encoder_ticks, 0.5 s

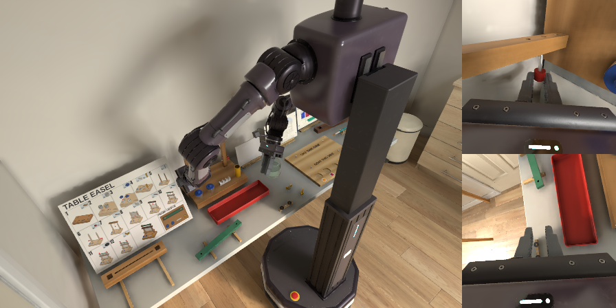R joints 32 14 -86 92 -49 -23 -119, 190 166 936, -28 55 -78, 92 -7 -38, 20. L joints 9 61 -68 75 18 -16 -15, 452 452 844, 70 13 -70, -71 1 -71, 16. Torso joints 944. Base. Camera -461 732 1797, 64 -40 -66, -58 -82 -7
2414,2205,1065,3093,1491,1788,698,20,2156,2737,1274,2902,2253,1863,1880,16,944,0,0,2048

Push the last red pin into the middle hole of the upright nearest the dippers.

2414,2205,1065,3093,1490,1789,698,21,2154,2731,1273,2916,2259,1846,1872,0,944,0,0,2048
